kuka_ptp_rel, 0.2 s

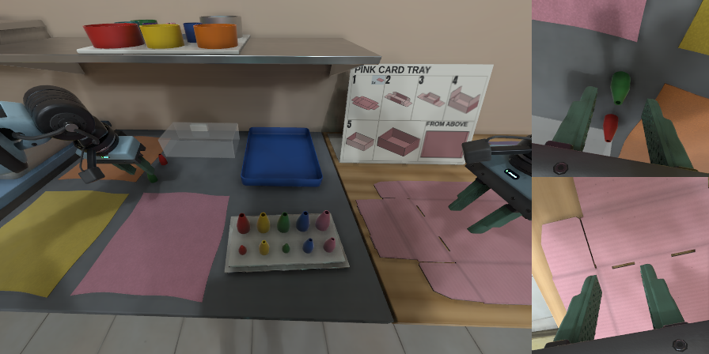R joints 146 75 -99 121 -77 99 -44, 412 -367 112, 1 1 -100, 100 1 1, 38. L joints 140 63 -107 104 -95 72 43, 573 361 63, 35 0 -94, -2 100 -1, 43. Torso joints 347. Base. Head 2 44. Camera 216 2 392, 72 2 -70, 3 -100 0

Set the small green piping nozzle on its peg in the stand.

L: PTP_REL {A1 -0.09, A2 -0.04, A3 0.12, A4 -0.36, A5 0.32, A6 0.01, A7 -0.13}
